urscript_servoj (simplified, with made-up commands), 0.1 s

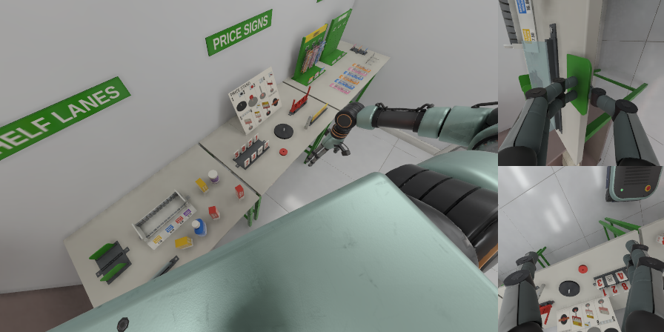R joints -31 87 105 79 -61 -73, 356 -509 291, 0 0 -100, 0 100 0, 126, tips 0 -75 146, 12 74 147, -12 74 147. L joints -41 1 68 -139 -27 159, 160 313 8, 71 30 -64, -59 -25 -77, 6, tips 0 11 144, 12 -13 147, -12 -12 146. Torso joints 945. Base. Camera 112 -31 911, 47 -21 -86, -42 -91 0
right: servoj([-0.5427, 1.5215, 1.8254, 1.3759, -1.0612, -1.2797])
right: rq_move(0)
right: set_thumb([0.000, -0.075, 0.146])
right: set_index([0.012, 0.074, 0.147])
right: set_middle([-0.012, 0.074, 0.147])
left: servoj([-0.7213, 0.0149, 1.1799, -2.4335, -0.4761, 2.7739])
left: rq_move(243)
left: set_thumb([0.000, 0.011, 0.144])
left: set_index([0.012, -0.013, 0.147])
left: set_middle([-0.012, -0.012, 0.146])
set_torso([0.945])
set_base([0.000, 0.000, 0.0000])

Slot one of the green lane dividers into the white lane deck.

right: servoj([-0.5445, 1.5247, 1.8271, 1.3770, -1.0592, -1.2770])
left: servoj([-0.7200, 0.0160, 1.1782, -2.4270, -0.4673, 2.7690])
left: rq_move(255)
left: set_thumb([0.000, 0.004, 0.142])
left: set_index([0.012, -0.002, 0.143])
left: set_middle([-0.012, -0.004, 0.143])
set_base([0.000, 0.000, -0.0002])
